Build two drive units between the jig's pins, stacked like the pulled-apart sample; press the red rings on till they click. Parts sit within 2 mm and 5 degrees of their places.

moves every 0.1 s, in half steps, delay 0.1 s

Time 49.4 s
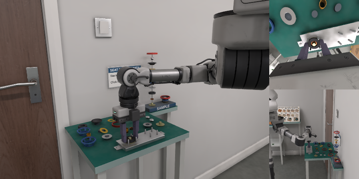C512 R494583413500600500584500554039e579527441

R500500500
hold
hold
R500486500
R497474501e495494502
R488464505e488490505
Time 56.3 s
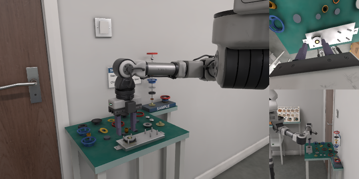C512 R489575413500600500584500554056e573524443

R404506506
R404514506
R407522505
R416526505
R437524503
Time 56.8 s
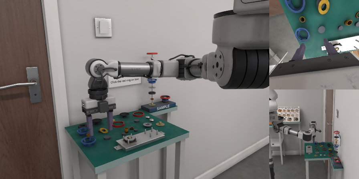C512 R465576415501600499584500554064e549523444

R462516503
R483508502
hold
hold
hold
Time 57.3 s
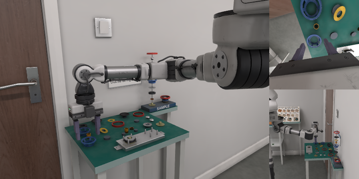C512 R455580415500600500584500554064e541524442

hold
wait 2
R500512500e501512498
R500522500e504520497
R501524498
R500516500
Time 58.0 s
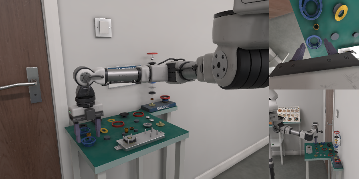C512 R455583415500600499584500554064e541526442

hold
R500502500
R500500500500500500488
hold
hold
hold
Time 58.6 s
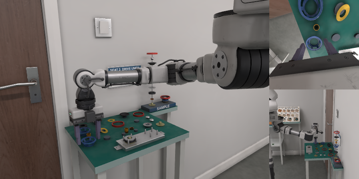C512 R455584415500600500584500554059e541527442

hold
hold
R503488499500500500497
R507474499
R523452499
R544440498
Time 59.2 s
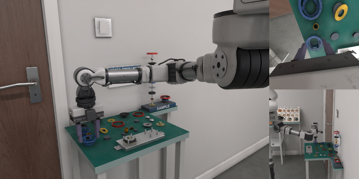C512 R456582415500600500584500554054e542526442

R570446496
R586464496
R595488496
R596504494e593514495
R591516494
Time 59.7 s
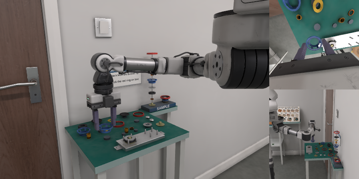C512 R474571414500600500584500554054e559521444

R582520494
R563516497
R539510498
R519506499
hold
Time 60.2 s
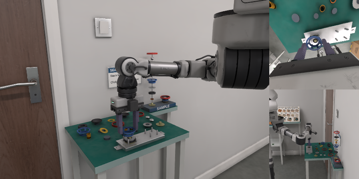C512 R493574413500600500584500554054e578524442

hold
hold
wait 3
R500508500
R500514500
R500512500
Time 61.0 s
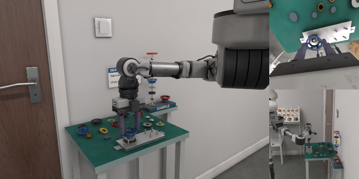C512 R494575413500600500584500554054e579524441

R500508500
hold
R500502500
hold
hold
hold
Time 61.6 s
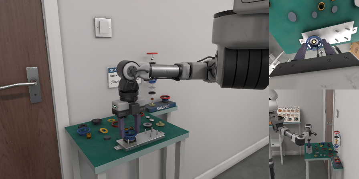C512 R494577413500600500584500554054e579525441

R500500500500500500506
hold
hold
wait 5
R500486500
R495474502500500500465
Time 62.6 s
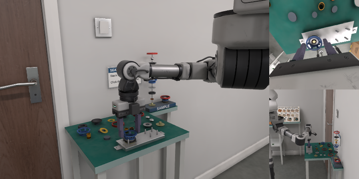C512 R494577413500600500584500554060e579525441

R477476508
R456484515
R430494526e434496513
R408500532e415500511
R397508536e408504507
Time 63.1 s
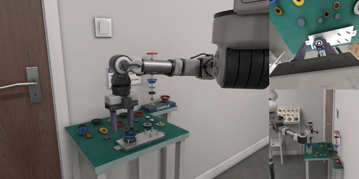C512 R485573416500600500584500554048e570522443

R396514538
R399522537
R405528533
R428526525
R454518518
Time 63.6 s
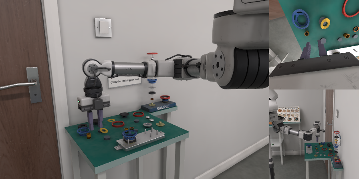C512 R459577425501600499584500554025e546523443

R479508509
hold
R500500500502500501500
hold
hold
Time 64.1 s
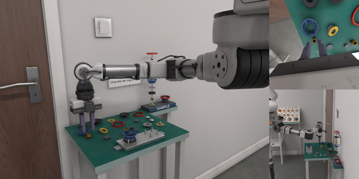C512 R453579427500600500584500554025e541523443

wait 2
R499512502
R501524503
R502524501
R501516498
hold
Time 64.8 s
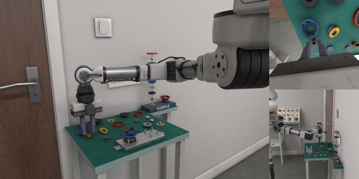C512 R453583428500600500584500554025e541525442

R500502500
R499500502500500500488
hold
R500500500
hold
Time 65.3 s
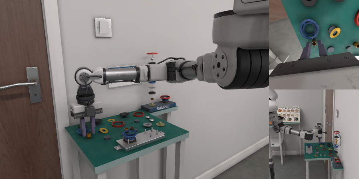C512 R452584428500600500584500554021e541525442

hold
hold
R503486499500500500497
R509468496
R529446488e524486506
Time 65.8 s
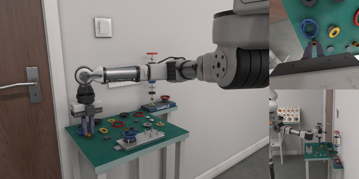C512 R453582428500600500584500554015e541525442

R553436481e547480509
R575448474e570484510
R592470468
R601488463
R601496463
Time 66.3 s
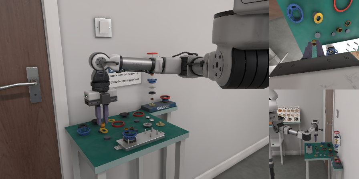C512 R471570421500600501584500554015e555521444

R596502465
R588504467e577514487
R565510476e563514488
R542516486e541514490
R520524492
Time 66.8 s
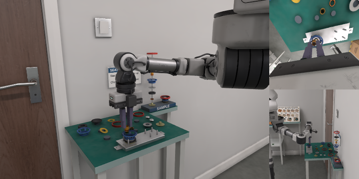C512 R492571414499600501584500554015e576523442

R506528497498500499500
R500520500
hold
hold
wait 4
R500504500
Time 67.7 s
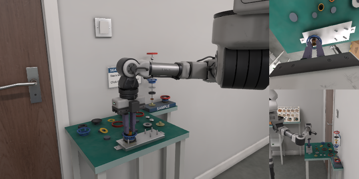C512 R493575413500600500584500554015e579525441

R500508500500500500506
hold
R500502500
hold
hold
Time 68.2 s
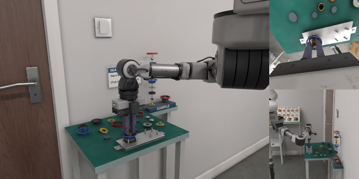C512 R493576413500600500584500554021e579526441

hold
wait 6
R499488502
R495480509500500500524
R488482527
R481490549
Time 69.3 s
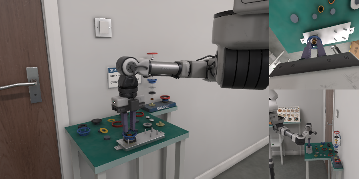C512 R493574415500600500584500554021e578524441

R470496573
R464500589
R462500597e477496506
R462502597e472500506
R462508597
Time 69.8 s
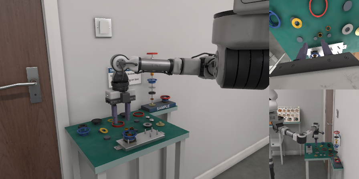C512 R484573436500600499584500554045e574522443

R462512597
R462518597
R460520596
R462522593504500500500
R466520586
